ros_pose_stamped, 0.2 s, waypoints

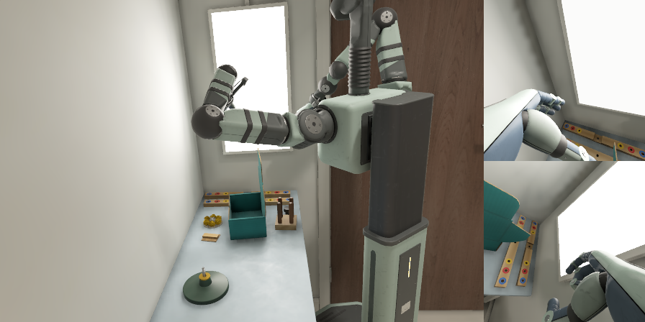R 357 -39 332, 0 0 -100, 96 29 0, 29, tips 13 11 91, 14 68 92, 5 37 62, -8 34 55. L 436 241 422, 9 -57 -82, -98 -18 1, 81, tips 13 10 103, 18 -89 104, 3 -89 105, -11 -90 102. Base. Camera -707 891 720, 81 -47 -34, -53 -84 -8
right_pose: {position: {x: 0.3568, y: -0.0388, z: 0.3319}, orientation: {x: -0.595, y: -0.804, z: -0.001, w: 0.002}}
right_gripper: {position: 0.0289}
right_thumb: {thumb_x: 0.0133, thumb_y: 0.0106, thumb_z: 0.0910}
right_index: {index_x: 0.0135, index_y: 0.0677, index_z: 0.0918}
right_middle: {middle_x: 0.0049, middle_y: 0.0366, middle_z: 0.0622}
right_ring: {ring_x: -0.0083, ring_y: 0.0335, ring_z: 0.0549}
left_pose: {position: {x: 0.4359, y: 0.2414, z: 0.4224}, orientation: {x: 0.732, y: -0.610, z: 0.229, w: 0.197}}
left_gripper: {position: 0.0806}
left_thumb: {thumb_x: 0.0126, thumb_y: 0.0103, thumb_z: 0.1033}
left_index: {index_x: 0.0178, index_y: -0.0890, index_z: 0.1043}
left_middle: {middle_x: 0.0034, middle_y: -0.0895, middle_z: 0.1053}
left_ring: {ring_x: -0.0106, ring_y: -0.0901, ring_z: 0.1021}
base: {forward: 0.0000, left: 0.0000, turn_left: 0.000}

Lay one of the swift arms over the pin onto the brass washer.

right_pose: {position: {x: 0.3563, y: -0.0379, z: 0.3321}, orientation: {x: -0.595, y: -0.804, z: -0.001, w: 0.001}}
right_thumb: {thumb_x: 0.0133, thumb_y: 0.0105, thumb_z: 0.0910}
right_index: {index_x: 0.0135, index_y: 0.0678, index_z: 0.0918}
right_middle: {middle_x: 0.0049, middle_y: 0.0366, middle_z: 0.0623}
right_ring: {ring_x: -0.0084, ring_y: 0.0336, ring_z: 0.0543}
left_pose: {position: {x: 0.4359, y: 0.2429, z: 0.4223}, orientation: {x: 0.733, y: -0.609, z: 0.230, w: 0.197}}
base: {forward: 0.0154, left: -0.0288, turn_left: -0.118}
